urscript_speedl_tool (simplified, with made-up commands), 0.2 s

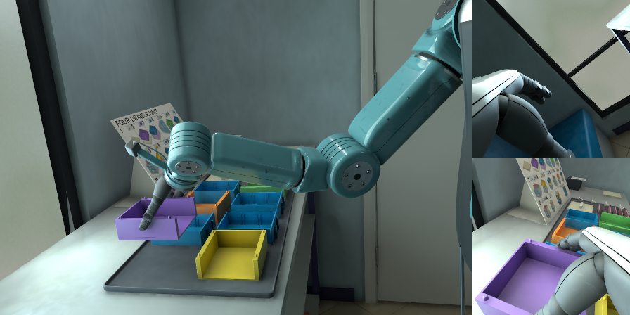R -185 274 727, -56 82 13, 22 0 98, 96, tips 16 -14 122, 22 113 120, 4 112 123. L 46 302 172, -42 91 1, 91 42 -2, 96, tips 15 12 123, 21 -106 124, 4 -106 125. Base. Camera 1184, -2 23 97, 100 9 0

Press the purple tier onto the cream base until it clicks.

right: speedl(in_tool([0.000, 0.000, 0.000, 0.00, 0.00, 0.00]), a=5)
right: rq_move(0)
right: set_thumb([0.000, 0.000, 0.000])
right: set_index([0.000, 0.000, 0.000])
right: set_middle([0.000, 0.000, 0.000])
left: speedl(in_tool([0.000, 0.000, 0.000, 0.00, 0.00, 0.00]), a=5)
left: rq_move(0)
left: set_thumb([0.000, 0.000, 0.000])
left: set_index([0.000, 0.000, 0.000])
left: set_middle([0.000, 0.000, 0.000])
set_base([-0.029, -0.137, 0.00])
